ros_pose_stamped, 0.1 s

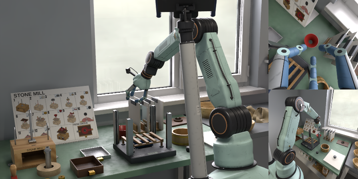R 592 63 237, 56 19 -81, 18 -98 -10, 37, tips 0 -29 146, 22 13 146, -22 13 146. Base. Camera -1037 1006 665, 85 -49 -20, -51 -86 -2
pose: {position: {x: 0.5916, y: 0.0628, z: 0.2374}, orientation: {x: -0.948, y: -0.072, z: -0.300, w: 0.077}}
gripper: {position: 0.0370}
thumb: {thumb_x: 0.0000, thumb_y: -0.0289, thumb_z: 0.1460}
index: {index_x: 0.0222, index_y: 0.0126, index_z: 0.1459}
middle: {middle_x: -0.0217, middle_y: 0.0126, middle_z: 0.1456}
base: {forward: 0.0000, left: 0.0000, turn_left: 0.000}

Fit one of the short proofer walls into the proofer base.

pose: {position: {x: 0.6294, y: 0.0364, z: 0.2448}, orientation: {x: -0.959, y: -0.033, z: -0.275, w: 0.058}}
gripper: {position: 0.0198}
thumb: {thumb_x: 0.0000, thumb_y: -0.0173, thumb_z: 0.1427}
index: {index_x: 0.0102, index_y: 0.0064, index_z: 0.1405}
middle: {middle_x: -0.0102, middle_y: 0.0063, middle_z: 0.1403}
base: {forward: -0.0001, left: 0.0002, turn_left: 0.000}
